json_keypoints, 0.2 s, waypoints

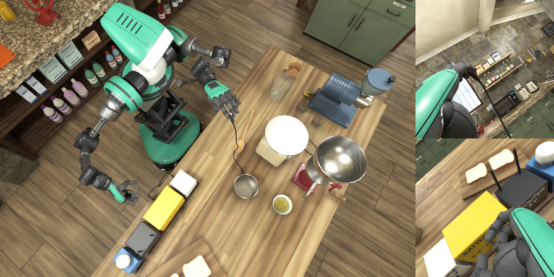R 421 -505 1108, 44 72 -53, 67 -66 -34, 10, tips 17 29 106, 17 65 108, 7 44 74, -10 40 66, -21 39 59. L 584 -122 1413, 74 -36 -57, -50 26 -82, 96, tips 15 36 106, 22 -130 107, 3 -130 108, -13 -131 104, -31 -125 83. Base. Camera 772 -479 2203, -22 30 -93, 80 60 1
{"right": {"points": [368.4, -591.4, 1171.7, 410.9, -494.5, 1113.1, 431.4, -514.6, 1102.8], "thumb": [17.4, 28.9, 106.2], "index": [17.5, 65.0, 108.0], "middle": [6.6, 43.7, 73.8], "ring": [-9.7, 40.1, 66.0], "little": [-21.5, 39.1, 59.4]}, "left": {"points": [494.7, -78.9, 1481.5, 554.3, -106.8, 1365.6, 612.9, -137.0, 1461.0], "thumb": [14.9, 36.4, 106.3], "index": [22.0, -129.6, 107.2], "middle": [2.6, -130.3, 108.3], "ring": [-12.8, -130.6, 104.3], "little": [-31.0, -125.2, 83.2]}, "base": [0.0, 0.0, 0.000]}

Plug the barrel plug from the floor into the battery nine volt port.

{"right": {"points": [367.9, -591.5, 1171.9, 410.4, -494.6, 1113.3, 430.9, -514.6, 1102.9]}, "left": {"points": [459.5, -94.7, 1493.8, 508.0, -119.9, 1372.3, 572.3, -157.7, 1461.1], "thumb": [15.4, 36.9, 106.6], "index": [0.0, -124.9, 105.7], "middle": [25.6, -128.5, 106.6], "ring": [-12.8, -130.2, 104.3], "little": [-31.0, -125.4, 83.9]}, "base": [0.0, 0.1, 0.000]}
